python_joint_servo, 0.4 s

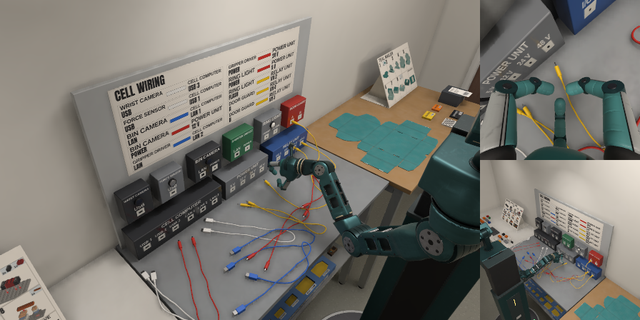R joints 113 33 91 36 -58 132, -97 -610 78, -12 -60 -79, -36 77 -53, 22, tips 0 -19 136, 16 9 136, -17 10 137. Torso joints 534. Base. Camera 787 -2 976, -58 -54 -61, -69 73 1
arm.servo_j([1.967, 0.584, 1.593, 0.622, -1.016, 2.297])
arm.gripper.move(0.022)
arm.move_thumb(0.000, -0.019, 0.136)
arm.move_index(0.016, 0.009, 0.136)
arm.move_middle(-0.017, 0.010, 0.137)
torso.move(0.534)
base.move(0.000, 0.000, 0.000)

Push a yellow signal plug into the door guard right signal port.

arm.servo_j([1.911, 0.602, 1.471, 0.331, -0.810, 2.839])
arm.move_index(0.017, 0.010, 0.136)
arm.move_middle(-0.016, 0.010, 0.137)
